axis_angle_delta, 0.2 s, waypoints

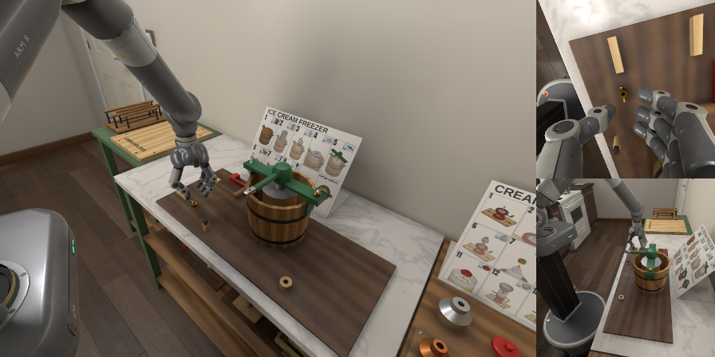R 455 409 88, 0 -1 -100, 100 2 0, 30, tips 0 -27 176, 30 26 178, 0 26 178, -30 25 178. Base. Camera 274 -313 627, 46 69 -56, 85 -53 4

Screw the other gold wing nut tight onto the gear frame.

position: -0.6 0.8 -1.3; rotation: 0.11 -0.04 0.99 4.0; gripper: 3.0; thumb: 0.0 0.0 0.0; index: 0.0 -0.1 0.0; middle: 0.0 0.0 0.0; ring: 0.0 0.0 0.0
base: 0.0 0.0 0.0
